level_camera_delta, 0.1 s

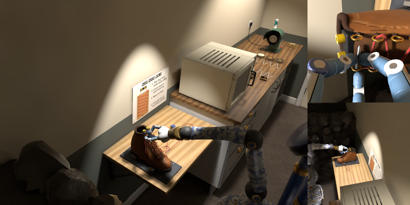R 23 1017 1219, -77 46 45, 8 76 -65, 16, tips 0 -11 145, 8 4 147, -25 14 146. Base. Camera 2038, 3 54 84, 100 -5 0

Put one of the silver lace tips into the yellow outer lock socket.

R507496498500500500485t500502499i497496498m500500500 B500500500
